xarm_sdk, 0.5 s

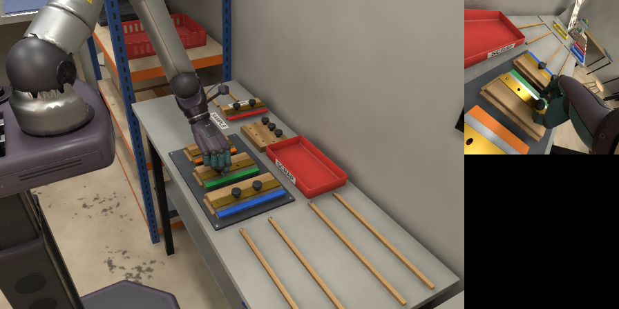R 405 -7 900, 0 0 -100, 18 -98 0, 22, tips 15 21 124, 15 73 125, 7 43 73, -10 41 64, -21 39 59. Base. Camera 76 -731 1552, 36 71 -61, 89 -46 0
arm.set_servo_cartesian([404.8, -7.3, 899.9, 180.0, 0.0, 10.4])
arm.set_gripper_position(195)
arm.move_thumb(15.2, 20.9, 124.1)
arm.move_index(15.2, 72.7, 125.0)
arm.move_middle(6.7, 43.2, 72.9)
arm.move_ring(-9.9, 41.2, 63.9)
arm.move_little(-21.1, 38.7, 58.6)
base.move(0.0, 0.0, 0.0)

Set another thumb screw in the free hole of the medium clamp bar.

arm.set_servo_cartesian([423.9, -0.6, 925.3, 179.9, 0.1, 14.4])
arm.set_gripper_position(191)
arm.move_index(15.2, 72.5, 125.0)
arm.move_middle(5.7, 43.1, 74.5)
arm.move_ring(-9.9, 40.1, 66.1)
arm.move_little(-20.7, 38.7, 59.2)
